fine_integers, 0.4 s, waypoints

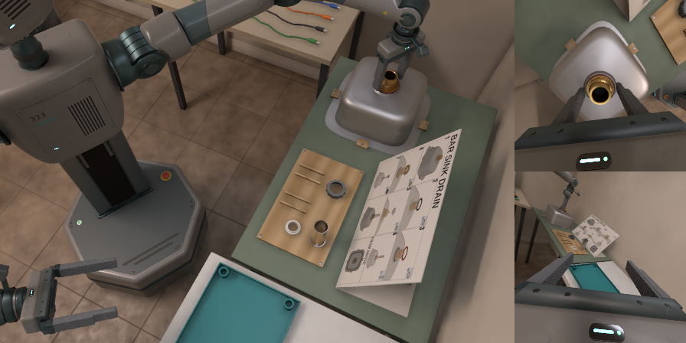R 564 -85 243, 33 93 -14, 88 -25 41, 128. L 396 856 141, 0 0 -100, -4 -100 0, 76. Base. Camera 967 53 1194, -43 25 -87, 54 84 -2
56433,-8529,24304,-13849,-15067,-16372,12800,39600,85571,14101,31367,-638,0,7650,0,0,0

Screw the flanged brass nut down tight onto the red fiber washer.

56449,-8488,24303,-13863,-15065,-16355,12800,40409,83731,18788,31439,-500,409,4050,1,-9,-3
